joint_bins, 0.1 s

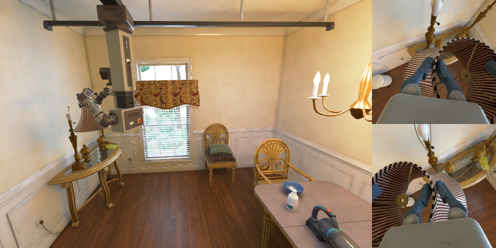R joints 141 13 67 75 62 -9 148, 537 -76 824, 76 12 -63, 17 -99 2, 8. L joints 141 13 65 75 57 -12 145, 542 69 824, 75 -18 -64, -24 -97 -2, 4. Torso joints 823. Base. Camera -1087 1175 1006, 36 -90 -24, -93 -37 -2

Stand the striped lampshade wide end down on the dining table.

128 128 129 128 128 128 128 21 128 128 128 129 128 129 128 2 122 128 128 128
